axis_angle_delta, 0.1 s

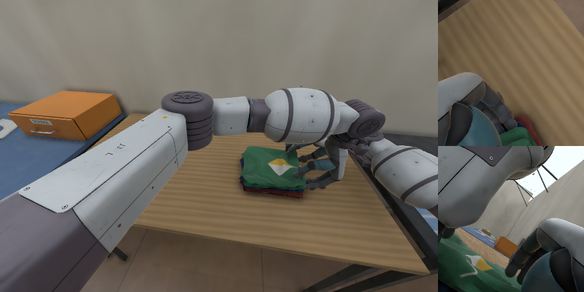R 760 -234 879, 0 68 -73, 0 73 68, 42, tips 21 26 153, 30 88 155, 6 88 154. L 634 -237 877, -1 68 -73, 0 73 68, 42, tips 21 -27 153, 30 -88 154, 6 -89 154. Base. Head 8 40. Camera 238 12 1335, 76 11 -64, 14 -99 0

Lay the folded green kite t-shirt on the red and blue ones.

right position: 0.0 -0.6 0.1; gripper: 4.1; thumb: 0.0 0.2 0.0; index: 0.0 0.0 0.0; middle: 0.0 0.0 0.0
left position: 0.0 -0.6 0.1; gripper: 4.1; thumb: 0.0 -0.1 0.0; index: 0.0 0.0 0.0; middle: 0.0 0.1 0.0
base: 0.0 0.0 0.0
